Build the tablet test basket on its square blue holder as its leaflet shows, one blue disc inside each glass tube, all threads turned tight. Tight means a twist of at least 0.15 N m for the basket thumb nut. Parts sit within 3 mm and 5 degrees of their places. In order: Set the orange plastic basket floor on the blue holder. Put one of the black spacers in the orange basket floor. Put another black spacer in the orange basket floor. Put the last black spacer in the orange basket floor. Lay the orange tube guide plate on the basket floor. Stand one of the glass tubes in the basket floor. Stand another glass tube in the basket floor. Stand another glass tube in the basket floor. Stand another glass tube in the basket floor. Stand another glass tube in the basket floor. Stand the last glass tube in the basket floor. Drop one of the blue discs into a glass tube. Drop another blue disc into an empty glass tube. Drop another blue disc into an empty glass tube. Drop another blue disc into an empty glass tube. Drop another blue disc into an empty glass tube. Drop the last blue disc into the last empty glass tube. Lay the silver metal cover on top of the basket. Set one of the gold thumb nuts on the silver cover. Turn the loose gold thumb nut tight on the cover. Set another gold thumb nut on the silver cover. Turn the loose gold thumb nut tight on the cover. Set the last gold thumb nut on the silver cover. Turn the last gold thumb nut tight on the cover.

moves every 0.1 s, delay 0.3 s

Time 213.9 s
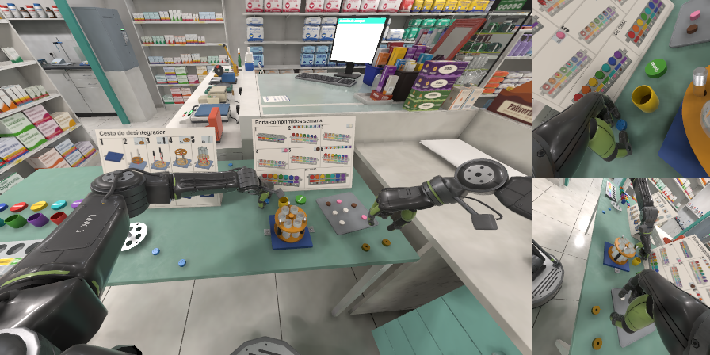C541 R585606320500600501407500536018t515524624i515570625m506543574r490541566l478539560e634554244 L504637369501600500456500410014t517473606i517433607m506457573r490460564l479461558e425570315

Lt500501499i500503499m500500498r500500499l500500499
Lt500498499m500500497r500500497l501500497
Li500504498m500500497
Lt500496499m500500497r500500497l501499497
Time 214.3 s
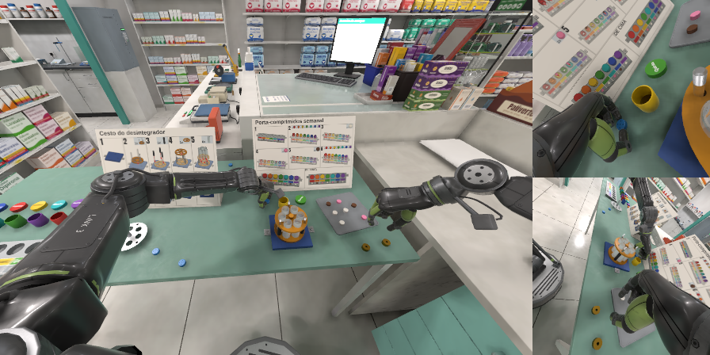C541 R585606320500600501407500536018t515524624i515570625m506543574r490541566l478539560e634554244 L504637369501600500456500410009t518471606i518437608m506457574r490460566l478461560e425570315

Li501504499m500500497r500500497l501500498
Lm500500497l500500498
Lm500500497r500500497l500500498
Lm500500497l500500498
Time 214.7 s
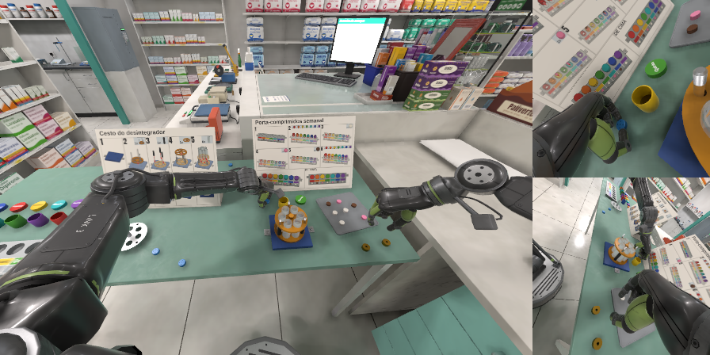C541 R585606320500600501407500536018t515524624i515570625m506543574r490541566l478539560e634554244 L504637369501600500456500410007t518470606i518438607m506457570r490460563l479460556e425570315

hold
L499498499i500505498m500499498r499499498l500499499
L499495499
L500489498
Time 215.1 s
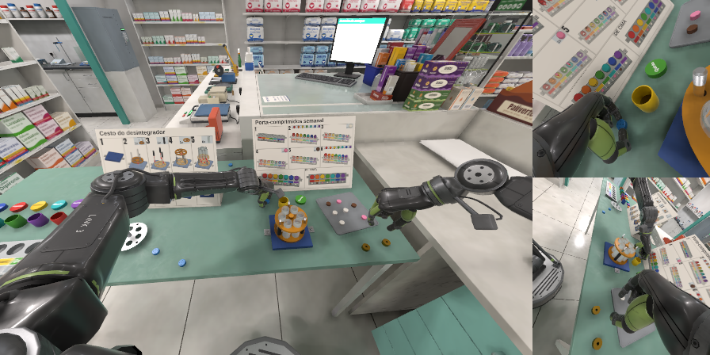C541 R585606320500600501407500536018t515524624i515570625m506543574r490541566l478539560e634554244 L504637369501600500456500410007t518469606i518438608m506457566r491460559l479460554e425570315

L504480492
L510471484r500498499l500499499
L515466478
L517466473
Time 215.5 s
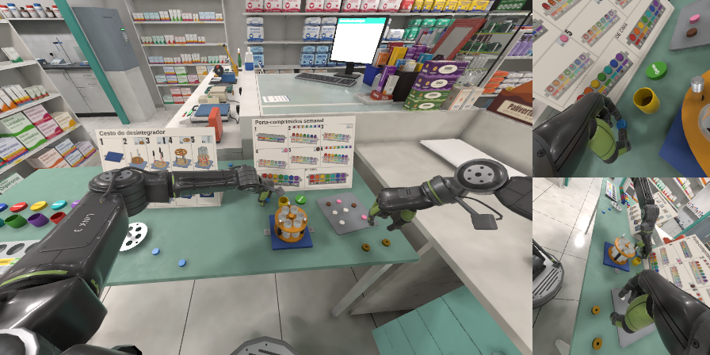C541 R585606320500600501407500536018t515524624i515570625m506543574r490541566l478539560e634554244 L505634368501600500456500410007t518469606i518438608m506456565r490459558l478459553e425569315

L517464473500499500500e509482505
L516460476e509478505
L517462477e512480505
L522469473
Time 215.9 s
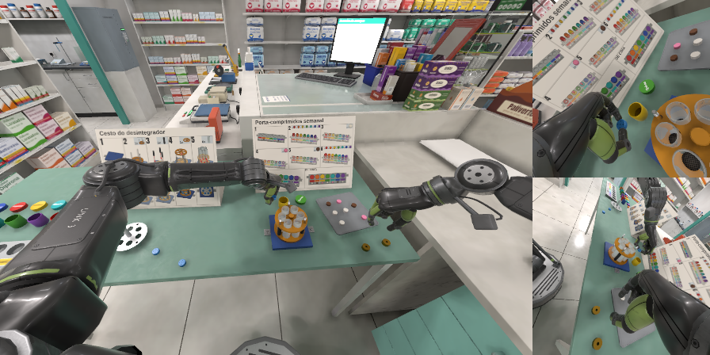C541 R585606320500600501407500536018t515524624i515570625m506543574r490541566l478539560e634554244 L511620358501600500456501410007t518469606i518438608m506456565r490457557l478458552e425564316

L526482470
L526498468
L522508471500501500500
L518512476
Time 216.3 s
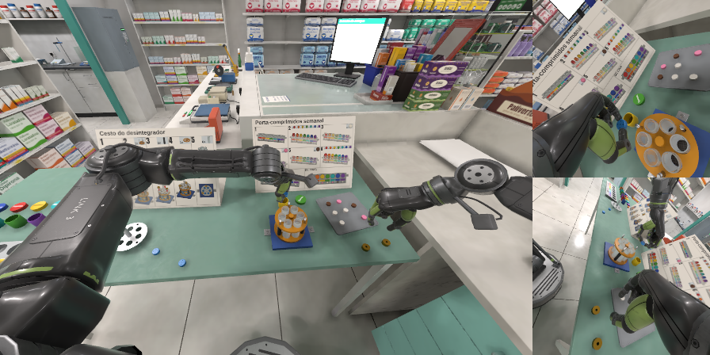C541 R585606320500600501407500536018t515524624i515570625m506543574r490541566l478539560e634554244 L520606347501600500457501410007t518469606i518438608m506456565r490457557l478458552e431556318

L511512484
L505509491e507502501
L501506496
L499502498
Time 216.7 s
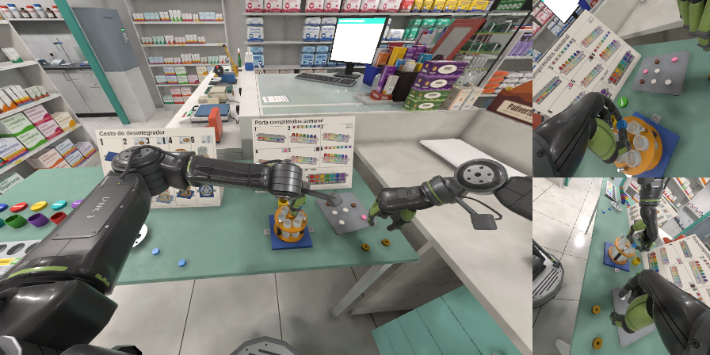C541 R585606320500600501407500536018t515524624i515570625m506543574r490541566l478539560e633554244 L529609336500600500456500410007t518469606i518438608m506456565r490457557l478458552e440558320

hold
hold
hold
L499501500
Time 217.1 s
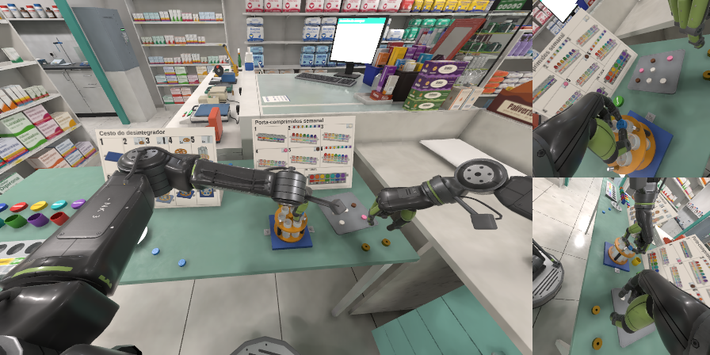C541 R585606320500600501407500536018t515524624i515570625m506543574r490541566l478539560e633554244 L530612335500600500456500410007t518469606i518438608m506456565r490457557l478458552e442559320

L500502500
L500503499
L499503499
hold
L498500499
